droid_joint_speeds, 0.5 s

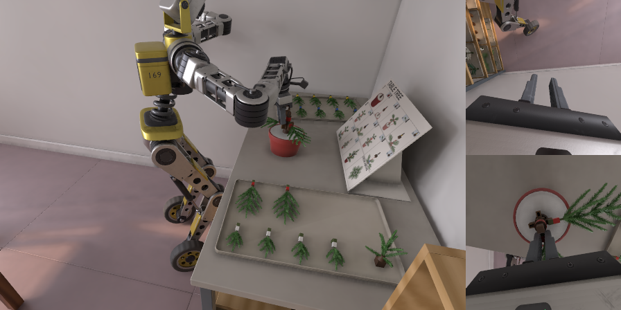R joints 67 74 -64 130 79 -91 -119, 365 -283 917, 18 -1 -98, -12 -99 -1, 8. L joints 97 22 71 119 -114 -98 -102, 76 512 1014, -14 -12 -98, -67 74 0, 25. Torso joints 367. Base. Camera -100 -1097 1376, 26 79 -56, 95 -31 1

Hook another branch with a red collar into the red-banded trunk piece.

[0.00, 0.01, 0.00, 0.01, 0.00, 0.00, 0.00, 0.77, 0.00, 0.00, 0.00, 0.00, 0.00, 0.00, 0.00, 0.77, 0.000, 0.000, 0.000, 0.000]
